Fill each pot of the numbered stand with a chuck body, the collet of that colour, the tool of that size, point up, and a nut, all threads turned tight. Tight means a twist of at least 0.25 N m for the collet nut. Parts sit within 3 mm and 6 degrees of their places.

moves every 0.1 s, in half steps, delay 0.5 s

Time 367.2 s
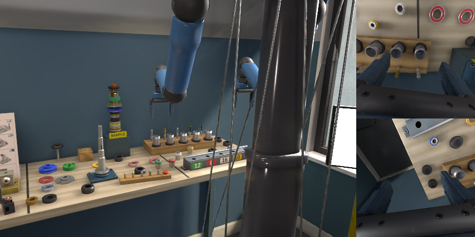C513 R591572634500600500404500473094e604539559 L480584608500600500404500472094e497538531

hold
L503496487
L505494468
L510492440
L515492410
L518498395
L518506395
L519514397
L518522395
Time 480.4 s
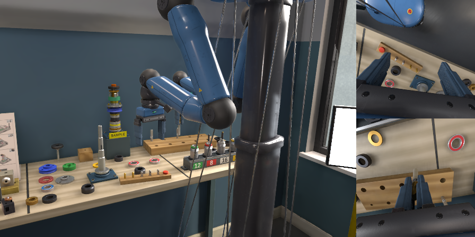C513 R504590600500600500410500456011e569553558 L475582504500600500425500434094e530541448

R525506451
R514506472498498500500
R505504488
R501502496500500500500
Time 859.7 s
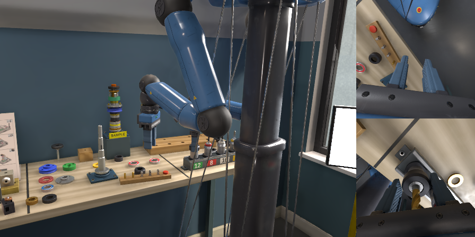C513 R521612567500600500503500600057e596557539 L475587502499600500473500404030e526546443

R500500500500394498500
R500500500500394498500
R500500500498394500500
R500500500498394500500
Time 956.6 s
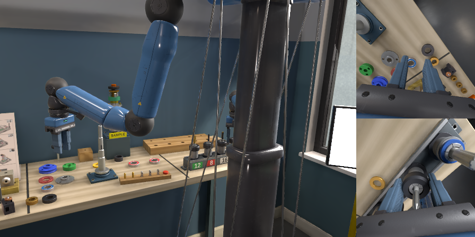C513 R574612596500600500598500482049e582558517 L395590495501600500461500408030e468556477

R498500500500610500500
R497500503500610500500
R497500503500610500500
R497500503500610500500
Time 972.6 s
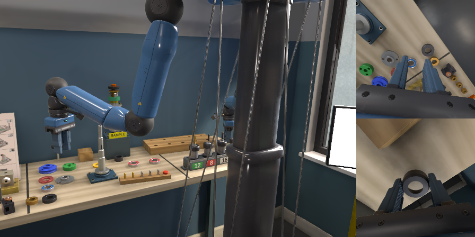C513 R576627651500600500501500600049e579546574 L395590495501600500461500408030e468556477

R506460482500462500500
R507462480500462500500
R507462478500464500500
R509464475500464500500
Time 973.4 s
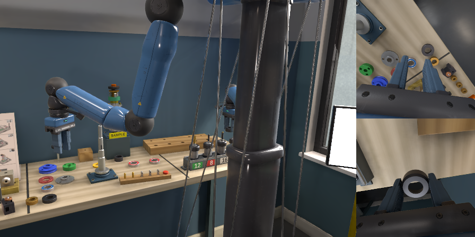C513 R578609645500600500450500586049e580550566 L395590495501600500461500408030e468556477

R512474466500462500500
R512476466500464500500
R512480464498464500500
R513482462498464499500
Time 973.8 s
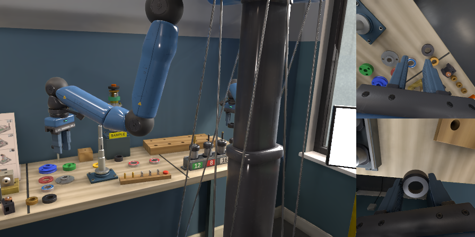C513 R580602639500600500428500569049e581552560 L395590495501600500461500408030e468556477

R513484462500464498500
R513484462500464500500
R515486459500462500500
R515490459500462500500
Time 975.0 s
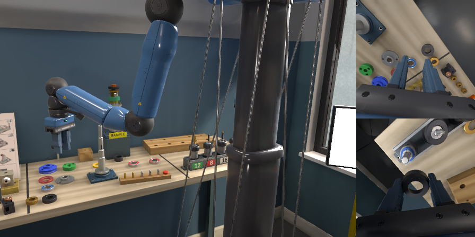C513 R589592614500600500400500491049e582558539 L395590495501600500461500408030e468556477

R501502494500494500500
hold
hold
R502508500
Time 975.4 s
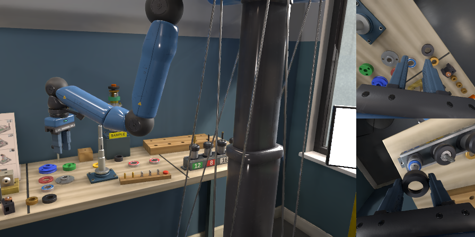C513 R591592606500600500405500468049e582558532 L395590495501600500461500408030e468556477

R502518500
R500536500
R500552500
R500558500
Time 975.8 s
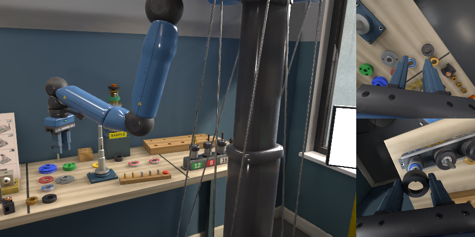C513 R592593605500600500407500464049e582558530 L395590495501600500461500408030e468556477

R500556500
R500544498
R500528498
R500512500
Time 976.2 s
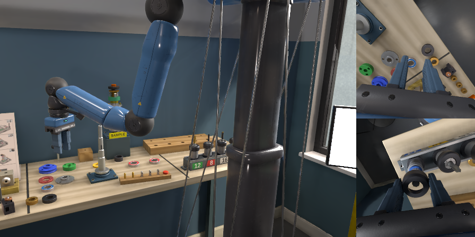C513 R592599605500600500407500464049e581558529 L395590495501600500461500408030e468556477

hold
hold
hold
R500504500500542500500
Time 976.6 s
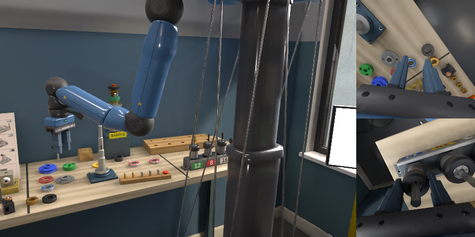C513 R592610605500600500407500464049e581558527 L395590495501600500461500408030e468556477

R500504502500584500500
R500504502500600500500
R500504502500602500500
R500504502500602500500
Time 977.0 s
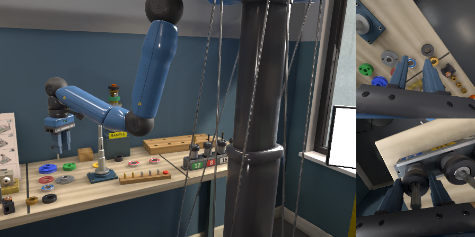C513 R592610605500600500407500464049e581558526 L395590495501600500461501408030e469556477

R500504502500602500500
R500504502500602500500
R500504502500602500500
R500504502500602500500
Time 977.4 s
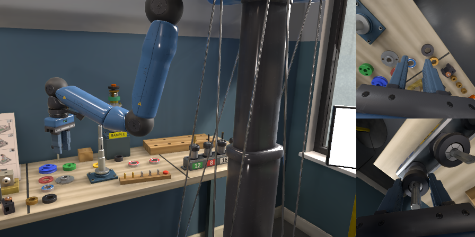C513 R592610605500600500403500522049e581558526 L395590495501600500461501408030e468556477

R500504502500602500500
R500504502500602500500
R500504500500604500500
R500504500500604500500
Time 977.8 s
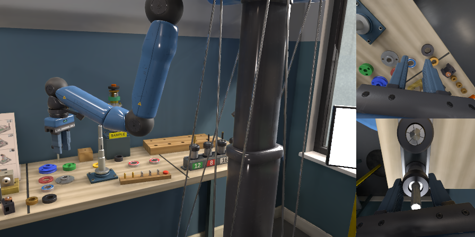C513 R592610605500600500445500584049e581558526 L395590495501600500461501408030e468556477

R500504500500602500500
R500504500500602500500
R500504500500600500510
R500504500500590500508
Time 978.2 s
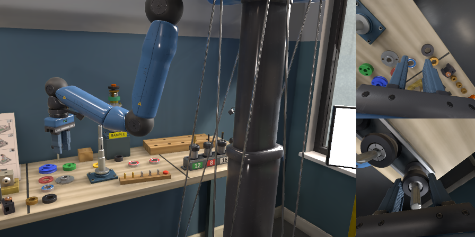C513 R592610605500600500519500598049e581558526 L395590495501600500461501408030e468556477

R500504500500576500500
R500504500500546500500
R500502502500516500500
hold
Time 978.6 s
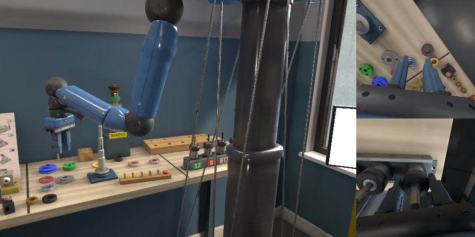C513 R592610605500600500582500558049e581558526 L395590495501600500461501408030e468556477

hold
hold
hold
R500500500500454500500
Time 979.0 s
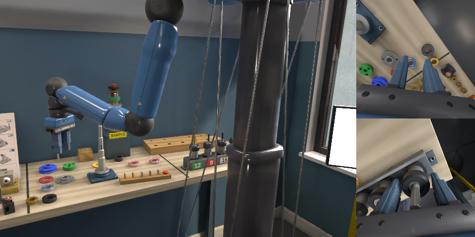C513 R592611605500600500599500516057e581558526 L395590495501600500461500408030e468556477

R500500500500408500500
R500500500500392500500
R500500500500392500500
R502500500500390500500
R501500498500390500500
R500500498500392500500
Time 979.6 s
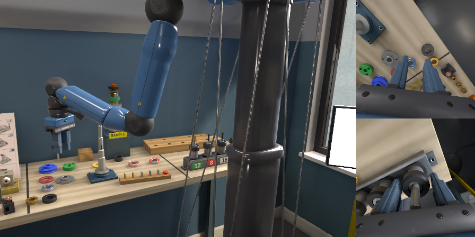C513 R592611605500600500595500530057e581558526 L395590495501600500461500408030e468556477

R500500500500392500500
R500500500500390500500
R500500500500390500500
R500500500500390500500
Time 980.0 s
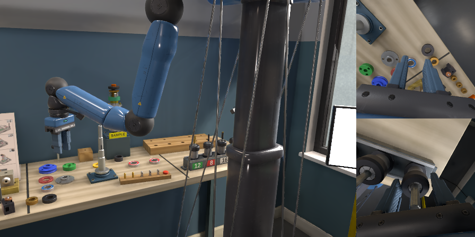C513 R592611605500600500543500590057e581558526 L395590495501600500461500408030e468556477

R500498500498390500500
R500498500498390500500
R500500500500392500500
R500500500500392500500
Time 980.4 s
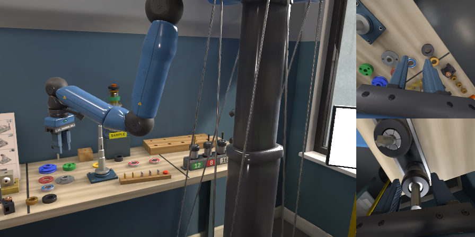C513 R592611605500600500462500593057e581558526 L395590495501600500461500408030e468556477

R500500500500390500500
R500500500500390500500
R500500500500392500500
R500500500500392500500
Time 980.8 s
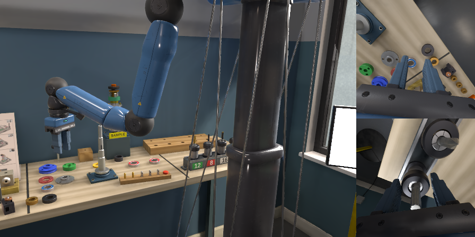C513 R592611605500600500406500534057e581558527 L395590495501600500461500408030e468556477

R500500500500390500500
R500500500500390500500
R500498500500392500500
R500498500500390500500
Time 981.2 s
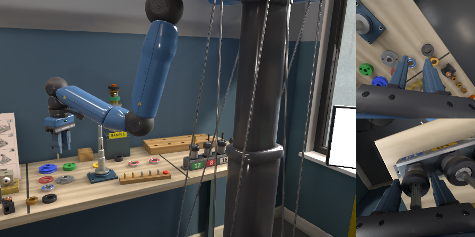C513 R592611605500600500412500453057e581558526 L395590495501600500461500408030e468556477

R502500500500390500500
R502500500500392500500
R500500500500394500460
R500500500500406500460
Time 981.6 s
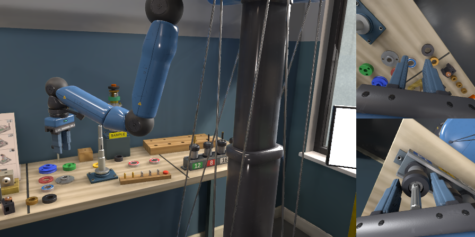C513 R592611605500600500475500403057e581558526 L395590495501600500461500408030e468556477

R500500500500424500460
R500500500500456500500
R500498500500484500460
R500498500500498500490
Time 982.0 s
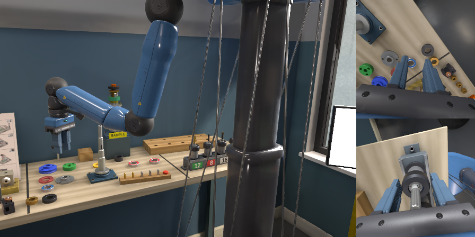C513 R592611605500600500555500416057e581558526 L395590495501600500461500408030e468556477

R500498500500500500490
R500498500500500500490
hold
hold
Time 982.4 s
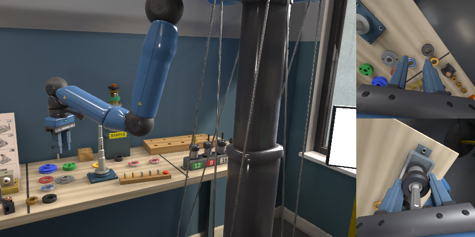C513 R592611605500600500591500458049e581558526 L395590495501600500461500408030e468556477

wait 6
R500498500500546500500
R500498500500592500500
R500498500500608500500
R500498500500610500500
R500498500500610500500
R500498500500610500500
R500498502500610500500
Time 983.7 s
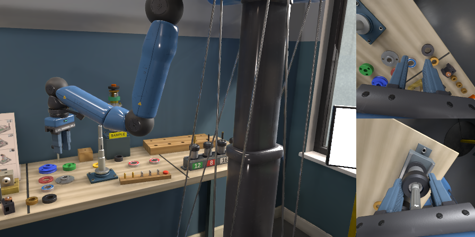C513 R592611605500600500585500447049e581558526 L395590495501600500461500408030e468556477

R500498502500610500500
R500498502500610500500
R500498502500610500500
R500498502500608500500
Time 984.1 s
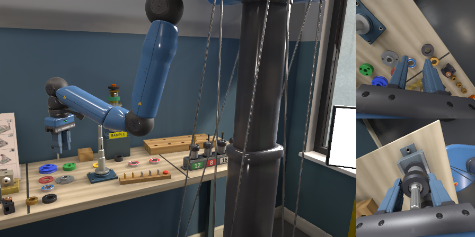C513 R592611605500600500518500402049e581558526 L395590495501600500461500408030e468556477

R500498502502608500500
R500498502502610500500
R500498502500610500500
R500498502500610500500
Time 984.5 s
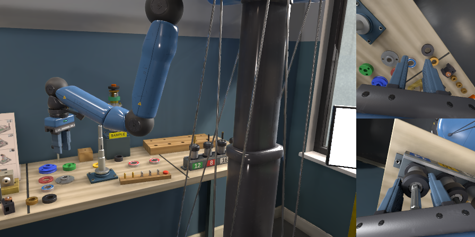C513 R592611605500600500439500421049e581558527 L395590495501600500461500408030e468556477

R500498502500610498500
R502498501500608498500
R502498501500610500500
R502498501502610500500
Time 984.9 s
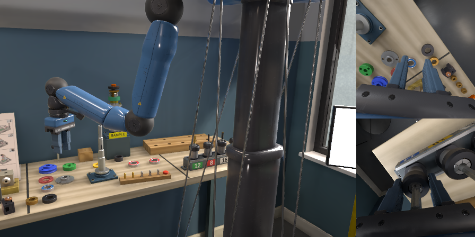C513 R592611605500600500400500492049e581558526 L395590495501600500461500408030e468556477

R502498501501610498500
R502498501500610498500
R502498501500610500500
R502498501500608500500
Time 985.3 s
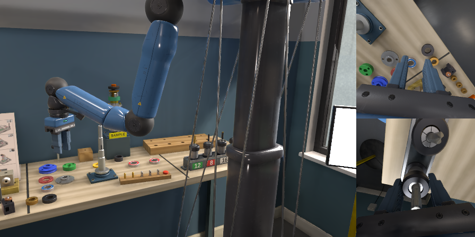C513 R592611605500600499426500568049e581558527 L395590495501600500461500408030e468556477

R502498500500608498500
R502498500500610498500
R502498500500608498510
R502498500500596500508
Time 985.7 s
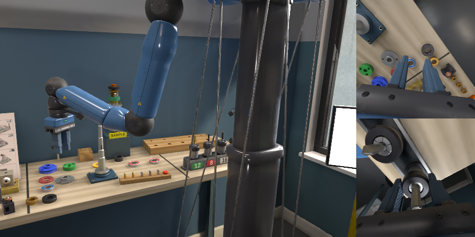C513 R592611605500600500501500600049e581558526 L395590495501600500461500408030e468556477

R502498500500578500500
R502498500500544500500
hold
hold
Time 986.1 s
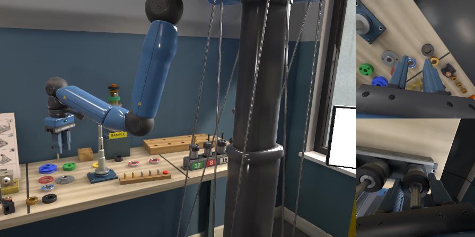C513 R592611605500600500575500567049e581558526 L395590495501600500461500408030e468556477

hold
hold
hold
hold
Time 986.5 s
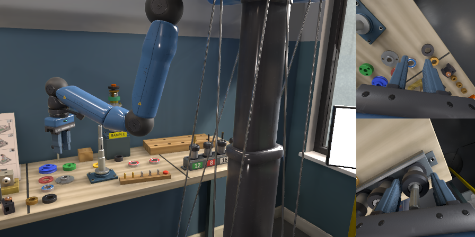C513 R592611605500600500599500516057e581558526 L395590495501600500461500408030e469556477

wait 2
R500500500500454500500
R500500500500408500500
R500500500500392500500
R500500500500392500500
R500500500500392500500
R500500500500390500500
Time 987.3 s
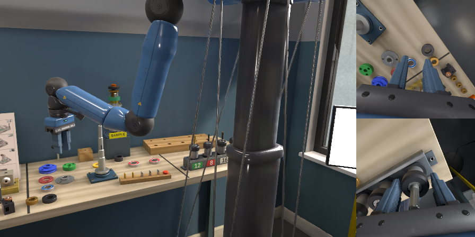C513 R592611605500600500599500516057e581558526 L395590495501600500461500408030e468556477

R500500500500390500500
R500498500500390500500
R500498498500392500500
R500500498500392500500
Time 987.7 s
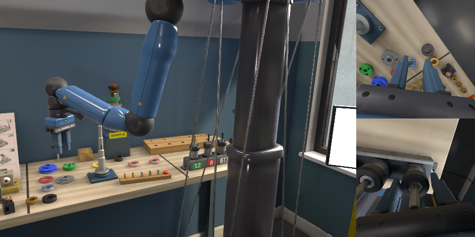C513 R592611605500600500561500579057e581558526 L395590495501600500461500408030e468556477

R500500500500390500500
R500500500500390500500
R500500500500390500500
R500500500498390500500
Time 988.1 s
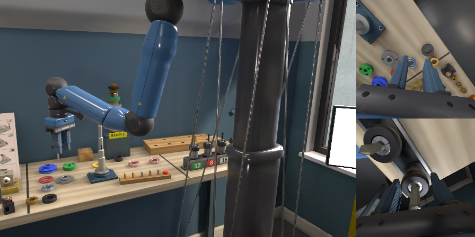C513 R592611605500600500482500598057e581558526 L395590495501600500461500408030e468556477

R500500500498390500500
R500498500500392500500
R500498500500392500500
R500500500500392500500
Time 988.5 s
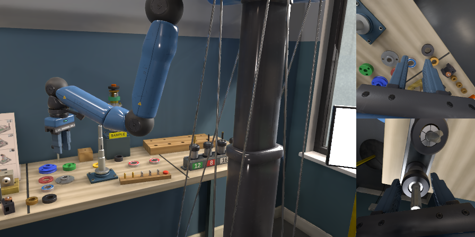C513 R592611605500600500415500553057e581558526 L395590495501600500461500408030e468556477

R500500500500390500500
R500500500500390500500
R500500500500390500500
R500500500500390500500
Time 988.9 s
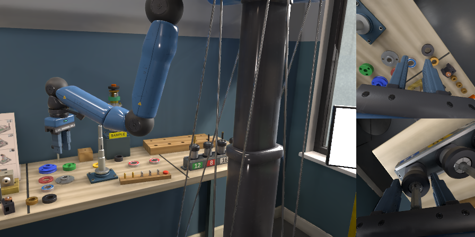C513 R592611605500600500404500473057e581558526 L395590495501600500461500408030e468556477

R500500500500392500500
R500498500500392500500
R502498500500390500500
R502500500500392500460
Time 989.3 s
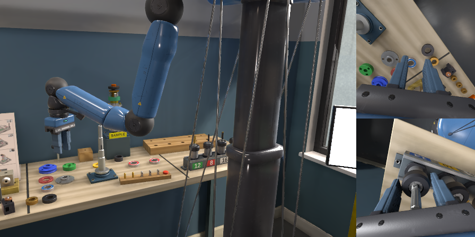C513 R592611605500600500455500410057e581558526 L395590495501600500461500408030e468556477

R500500500500406500460
R500500500500424500460
R500500500500456500500
hold
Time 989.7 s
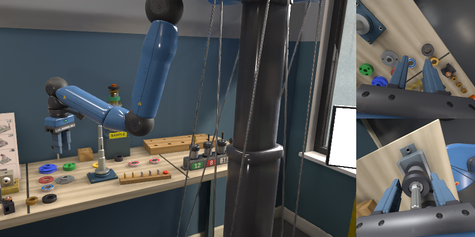C513 R592611605500600500536500407057e581558526 L395590495501600500461500408030e468556477

R500500498500498500460
R500500498500500500490
R500500500500500500490
R500500500500500500490
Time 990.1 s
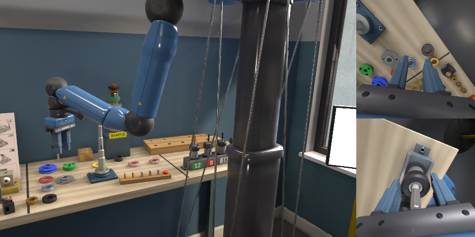C513 R592611605500600500588500453057e581558526 L395590495501600500461500408030e468556477

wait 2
R500500500500546500500
R500500500500592500500
R500500500500608500500
R500500500500610500500
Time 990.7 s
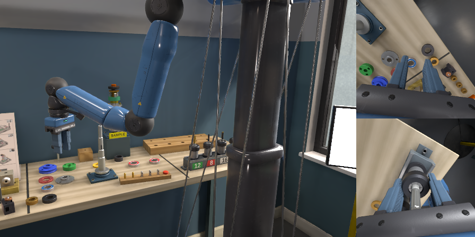C513 R592611605500600500591500459049e581558526 L395590495501600500461500408030e468556477

R500500500500610500500
R500500500500610500500
R498500500500610500500
R498500500500608500500
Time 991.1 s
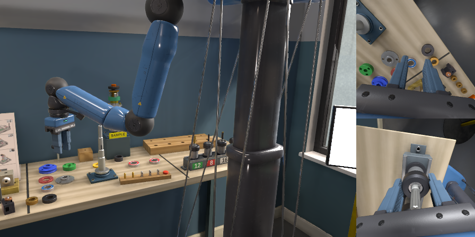C513 R592611605500600500565500424049e581558526 L395590495501600500461500408030e468556477

R500500502500608500500
R500500502500610500500
R500500502500610500500
R500500502502610500500
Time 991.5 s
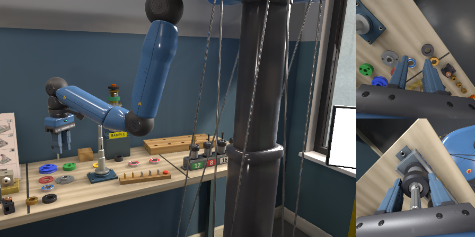C513 R592612605500600500486500401049e581558526 L395590495501600500461500408030e468556477

R500500502502610500500
R501500504500610500500
R501500504500610498500
R501500504500610498500
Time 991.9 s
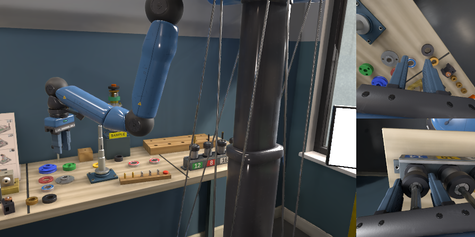C513 R592612605500600500418500443049e581558526 L395590495501600500461501408030e468556477

R502500501502610500500
R502500501502610500500
R502500501500610498500
R502500501500608498500
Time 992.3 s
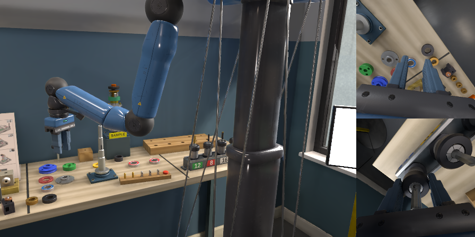C513 R592612605500600500403500523049e581558526 L395590495501600500461501408030e468556477

R502500501500608500500
R502500501500610500500
R502500501500610498500
R502500500500610498500
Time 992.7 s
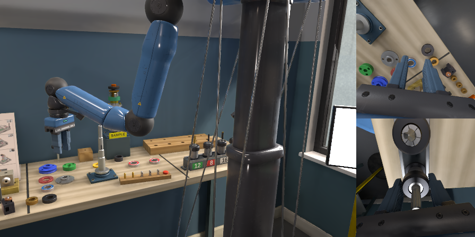C513 R592612605500600500451500587049e581558526 L395590495501600500461500408030e468556477

R502500500500610500500
R502500500500606500510
R502500500498594500508
R502500500498576500500
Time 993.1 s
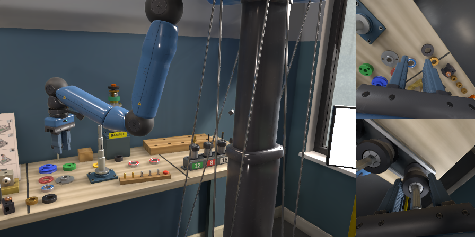C513 R592612605500600500532500595049e581558526 L395590495501600500461500408030e468556477

R502500500500544500500
R500500500500516500500
hold
hold
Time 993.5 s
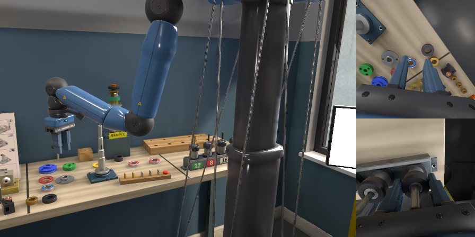C513 R592612605500600500590500543049e581558526 L395590495501600500461500408030e468556477

hold
hold
R502498500500454500500
R502498500500408500500
